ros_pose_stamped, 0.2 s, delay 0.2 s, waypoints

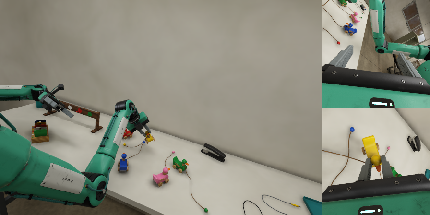R 754 -338 980, 51 -43 -74, 40 -64 65, 23. L 559 31 1068, -21 -97 -13, -72 6 69, 106. Camera -38 -616 1451, 90 25 -35, 33 -93 17
right_pose: {position: {x: 0.7545, y: -0.3383, z: 0.9799}, orientation: {x: 0.886, y: 0.293, z: 0.188, w: 0.307}}
right_gripper: {position: 0.0230}
left_pose: {position: {x: 0.5588, y: 0.0311, z: 1.0681}, orientation: {x: 0.657, y: -0.366, z: 0.193, w: 0.630}}
left_gripper: {position: 0.1061}

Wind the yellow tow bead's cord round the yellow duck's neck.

right_pose: {position: {x: 0.7516, y: -0.3688, z: 0.9521}, orientation: {x: 0.930, y: 0.230, z: 0.230, w: 0.171}}
right_gripper: {position: 0.0000}
left_pose: {position: {x: 0.5586, y: 0.0320, z: 1.0662}, orientation: {x: 0.616, y: -0.428, z: 0.255, w: 0.609}}
left_gripper: {position: 0.1100}
